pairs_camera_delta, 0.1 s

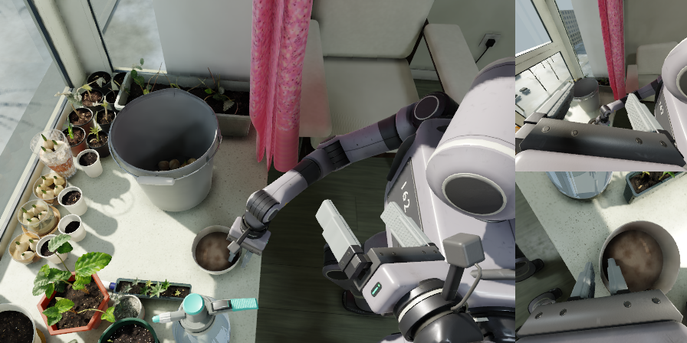R -50 234 1065, -30 73 62, -90 -43 8, 26. L 130 55 499, -31 -62 72, 90 6 43, 94. Camera 1060, 3 -56 -83

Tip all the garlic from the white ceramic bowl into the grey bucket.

R: position x=+0 y=-1 z=-1 rotation rx=-0.1 ry=-0.1 rz=+0.0 grip=+6 | L: position x=+0 y=+0 z=+0
